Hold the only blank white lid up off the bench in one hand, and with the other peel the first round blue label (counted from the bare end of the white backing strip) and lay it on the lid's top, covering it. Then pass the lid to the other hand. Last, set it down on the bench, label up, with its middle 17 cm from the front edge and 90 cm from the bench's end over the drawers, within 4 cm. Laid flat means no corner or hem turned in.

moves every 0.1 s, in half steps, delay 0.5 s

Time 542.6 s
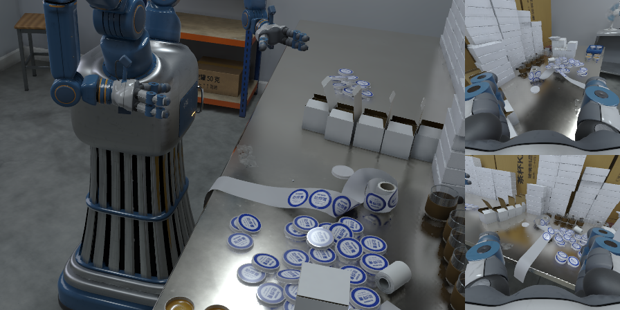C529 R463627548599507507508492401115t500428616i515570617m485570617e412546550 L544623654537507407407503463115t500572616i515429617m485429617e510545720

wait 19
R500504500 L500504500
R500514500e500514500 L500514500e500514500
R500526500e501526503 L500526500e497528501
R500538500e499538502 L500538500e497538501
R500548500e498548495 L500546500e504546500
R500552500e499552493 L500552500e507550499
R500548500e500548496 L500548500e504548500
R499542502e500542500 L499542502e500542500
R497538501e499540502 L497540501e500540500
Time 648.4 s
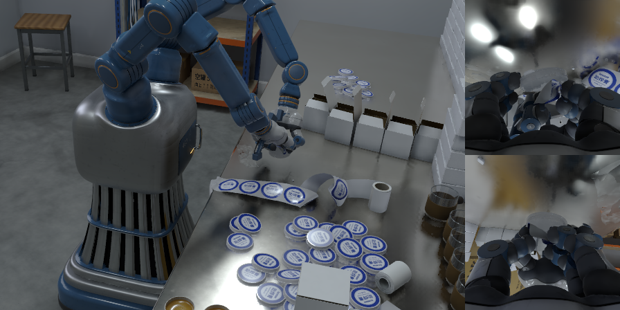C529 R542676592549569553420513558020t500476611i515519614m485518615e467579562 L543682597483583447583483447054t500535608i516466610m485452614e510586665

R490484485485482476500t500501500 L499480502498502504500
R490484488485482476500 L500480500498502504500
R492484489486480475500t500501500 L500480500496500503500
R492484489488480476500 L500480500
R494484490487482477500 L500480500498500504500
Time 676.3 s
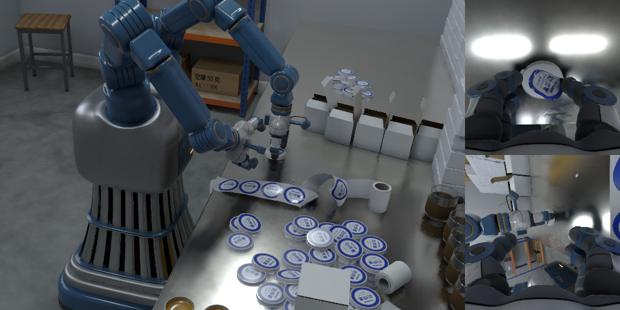C529 R523667572556544570473590466070t500453615i515545617m485545617e444585547 L543690610500600500478500403050t500537616i515464618m485464617e487590637

Lt500495500i500500499m500499500
Lt500494500i500499500m500499500
hold
Lt500494500
Lt500493499
hold
Lt500495498i499504499m501504499
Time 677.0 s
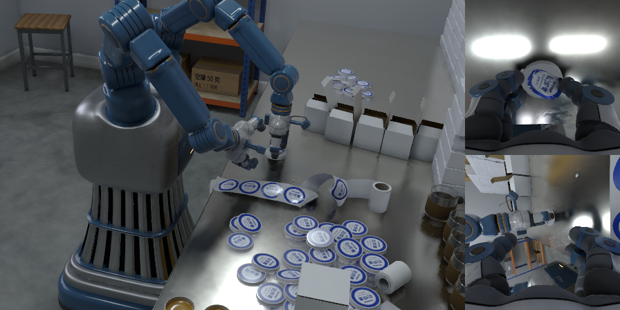C529 R523667572556544570473590466070t500453615i515545617m485545617e444585547 L543690610500600500478500403046t500534616i516466617m484465617e487590637

Lt500490496i499509498m501509498
Lt500485493i499514496m501514496
Lt500484492i499515495m501515495
Lt500485493m501515496
hold
hold
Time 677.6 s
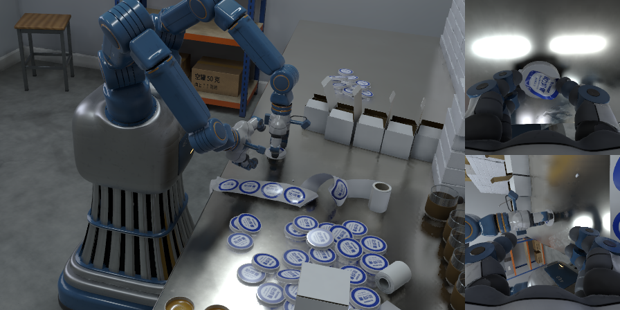C529 R523667572556544570473590466070t500453615i515545617m485545617e444585547 L543689610500600500478500403044t500530616i516464618m484463618e487590637

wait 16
L499500502
L499496502
L500490500
L498486499
L498486499
L500488500
hold
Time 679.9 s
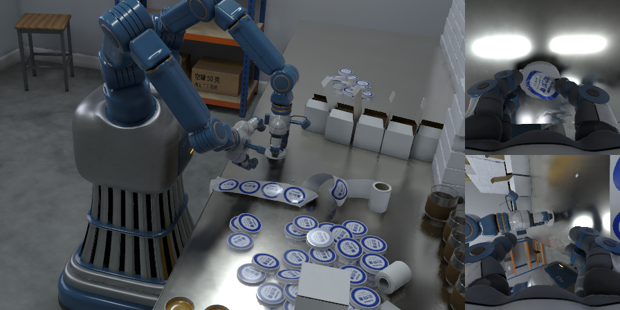C529 R523667572556544570473590466070t500453615i515545617m485545617e444585547 L543689610500600500478500403042t500528615i516465618m484464618e487590637

hold
hold
hold
hold
hold
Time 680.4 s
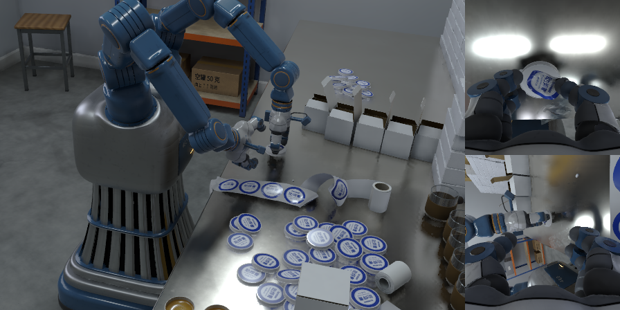C529 R523667571556544570473590466070t500453615i515545617m485545617e444585547 L543687610500600500478500402041t500528615i517465618m484464618e486588638

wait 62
Rt500502498i500498498m500498498 L500488500500496500500
Rt500505497i500493495m500495497 L500478500500492500500
Rt500505497i500493495m500495497 L500476500500486500500
Rt500505497i500496497m500495497 L500480500500478500500
Rt500505497i500496497m500495497 L500482500500470500500
Rt500505497m500495497 L499482497500466500500
R502500505t500502500i500498500m500499500 L499482497500466500500
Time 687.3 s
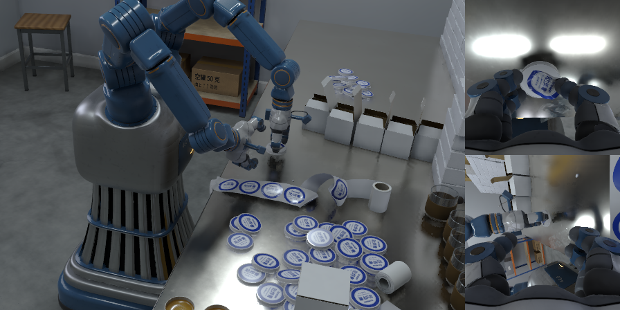C529 R523667571556544570472590466068t500454614i515544616m485544616e444585547 L544685610500600500480500402041t500528615i517465618m484464618e486588638

R503502511t500508498i500494498m500494499 L501482498500466500500
R508504520500498500500t500501500i500499500m500499500 L501484498500464500500
R511506526501496498500t500508497i500494498m500493498e506512492 L498484499500464500500
R515508535503496499500t500498499i500501500m500501499 L500484500500464500500
R517510541503496499500t500503498i500497499m500498499 L500484500500466500500
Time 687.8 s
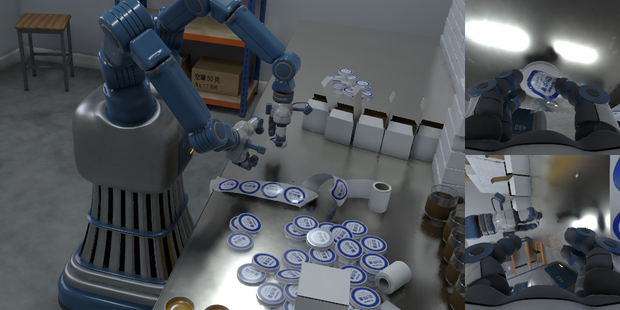C529 R523667572556544570472590466053t500461610i515537611m485537611e444585547 L544680610500600500505500400041t500528615i517465618m484464618e483586638

R517510545501496498500t500496500i500503500m500502500 L501482498500466500500
R517510545501494498500 L499482497500466500500
R518510543 L500484500502464501500
R518510543501496498500 L500484500502464501500e488508489
R517512545501494498500 L501482498500466500500
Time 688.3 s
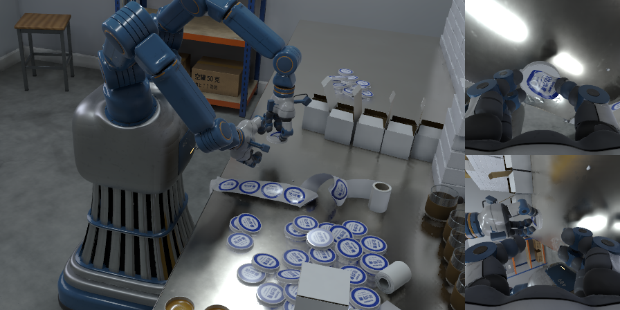C529 R526670580555542572474591467045t500466609i515533610m485534611e447588546 L544675610500600500540500409041t500528615i517465618m484464618e480586636

R516510542 L499482497500466500500
R511504526500498500500 L500484500500464500500
L500486500500468500500
R498500499 L498490499500480500500
hold
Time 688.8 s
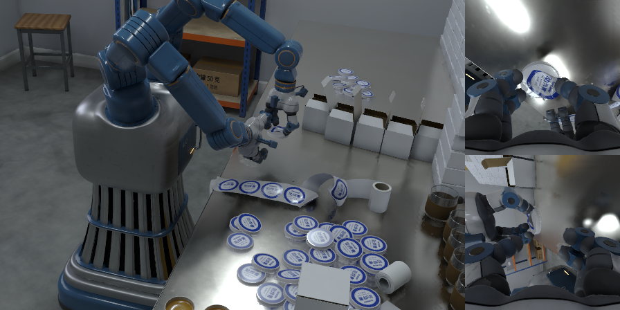C529 R531672591552541575477591467050t500463609i515536610m485535611e452591545 L544671609500600500566500425041t500528615i517465618m484464618e477587635

hold
L500500500
R501500503t500497502i500503502m500504502
R506502510t500494504i500506504m500507504
R511504517
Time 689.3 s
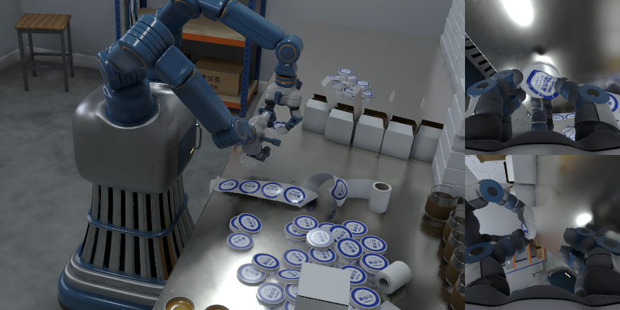C529 R533674595551541576477591466050t500463609i515536610m485535611e455593545 L544667609500600500583500444041t500528615i517465618m484464618e475587634

R514504521m500504502
R517504520503500499500
R515506519
R514508516
R515510515
R513510514
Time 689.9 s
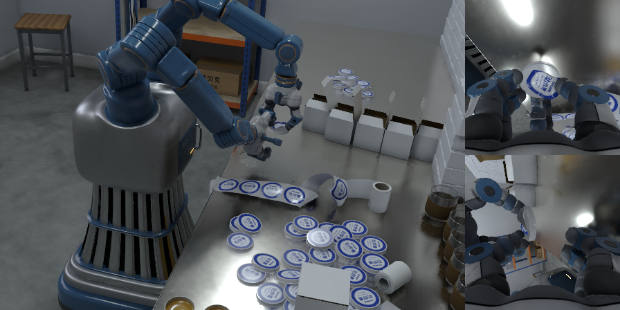C529 R534674598551541576477591466060t500458612i515540614m485540614e457595545 L544667609500600500583500444041t500528615i517465618m484464618e475587634

R508506506
hold
hold
R500504500499500502500
R503508499
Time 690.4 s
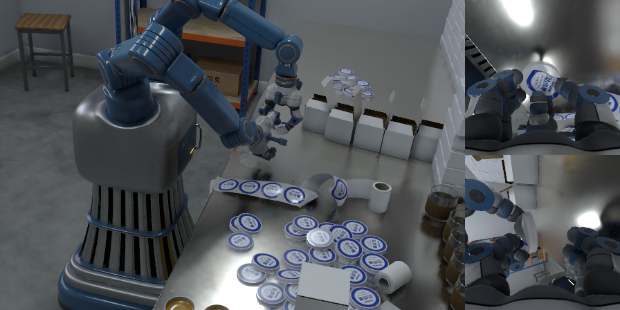C529 R538676602551539577478592467062t500457613i515541614m485541614e461598544 L544667609500600500583500444041t500528615i517465618m484464618e475587634

R503506499497500501500
R502504496
R500504491
R499502488
R498502486t500502500
